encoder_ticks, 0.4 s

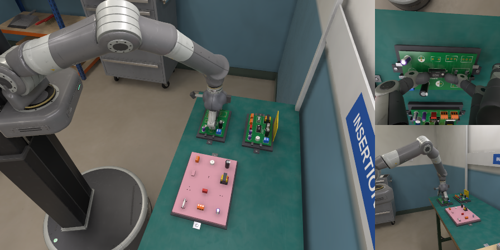R joints 18 63 37 85 -62 53 -45, 689 76 29, 5 0 -100, 36 93 2, 31, tips 0 -29 157, 30 124 158, 0 26 161, -30 123 158. Torso joints 815. Camera 539 -675 811, 2 69 -73, 100 -8 -4
2248,2764,2469,3017,1339,2653,1531,31,0,-29,157,30,124,158,0,26,161,-30,123,158,815

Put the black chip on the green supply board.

2248,2766,2469,3017,1339,2651,1532,42,0,-34,157,30,124,158,0,30,160,-30,125,157,815
